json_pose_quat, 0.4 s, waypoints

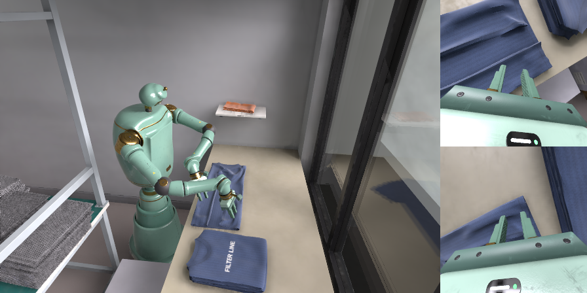R 636 -207 891, 30 8 -95, -7 -99 -10, 29. L 436 -133 894, 45 -31 -84, -50 -86 5, 33. Base. Camera 877 -1267 1877, -25 85 -47, 96 29 1
{"right": {"position": [0.636, -0.207, 0.891], "rotation": [0.045, -0.987, 0.043, -0.149], "gripper": 0.029}, "left": {"position": [0.436, -0.133, 0.894], "rotation": [0.096, 0.927, -0.244, 0.268], "gripper": 0.033}, "base": [0.000, 0.000, 0.000]}

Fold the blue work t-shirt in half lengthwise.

{"right": {"position": [0.646, -0.228, 0.879], "rotation": [0.018, -0.982, -0.073, -0.175]}, "left": {"position": [0.417, -0.209, 0.881], "rotation": [0.133, 0.867, -0.362, 0.315]}}
